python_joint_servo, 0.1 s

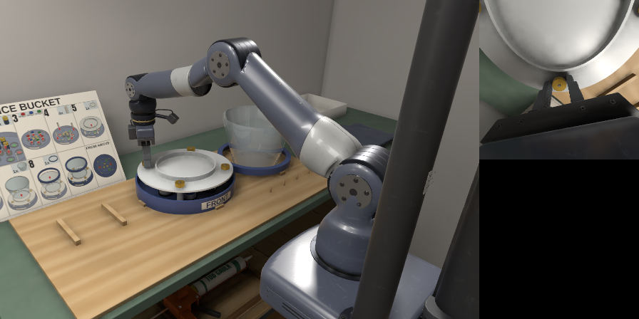R joints -8 67 38 0 76 126, 693 94 97, -1 0 -100, -89 46 0, 32. Torso joints 549. Base. Camera -206 607 583, 64 -64 -42, -69 -72 4
arm.servo_j([-0.148, 1.165, 0.660, -0.003, 1.323, 2.194])
arm.gripper.move(0.032)
torso.move(0.549)
base.move(0.000, 0.000, 0.000)

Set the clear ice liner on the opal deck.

arm.servo_j([-0.148, 1.149, 0.654, -0.003, 1.345, 2.194])
